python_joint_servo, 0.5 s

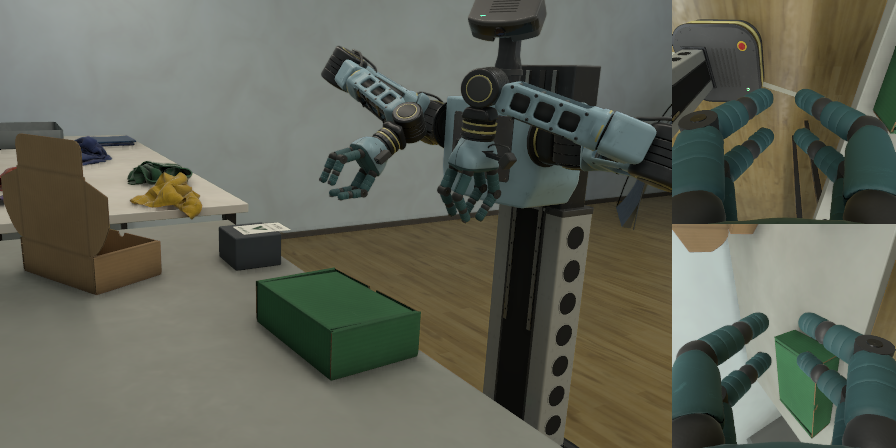R joints 122 21 -110 127 -125 82 112, 480 -23 982, 82 0 -57, -57 0 -82, 22, tips 19 -19 131, 19 19 131, -19 19 131, -19 -19 131. L joints 87 73 -64 130 -73 102 60, 349 237 971, 0 -11 -99, 100 0 0, 16, tips 19 16 131, 19 -16 131, -19 -16 131, -19 16 131. Torso joints 598. Base. Camera 1079 1073 1210, -47 -85 -24, -88 48 2
right.servo_j([2.122, 0.367, -1.925, 2.212, -2.188, 1.427, 1.962])
right.gripper.move(0.022)
right.move_thumb(0.019, -0.019, 0.131)
right.move_index(0.019, 0.019, 0.131)
right.move_middle(-0.019, 0.019, 0.131)
right.move_ring(-0.019, -0.019, 0.131)
left.servo_j([1.513, 1.282, -1.124, 2.269, -1.269, 1.785, 1.040])
left.gripper.move(0.016)
left.move_thumb(0.019, 0.016, 0.131)
left.move_index(0.019, -0.016, 0.131)
left.move_middle(-0.019, -0.016, 0.131)
left.move_ring(-0.019, 0.016, 0.131)
torso.move(0.598)
base.move(0.000, 0.000, 0.000)

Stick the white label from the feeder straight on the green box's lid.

right.servo_j([2.119, 0.362, -1.926, 2.204, -2.187, 1.425, 1.959])
left.servo_j([1.510, 1.284, -1.126, 2.264, -1.271, 1.784, 1.032])
left.move_index(0.019, -0.017, 0.131)
left.move_middle(-0.019, -0.017, 0.131)
base.move(-0.051, -0.115, -0.020)
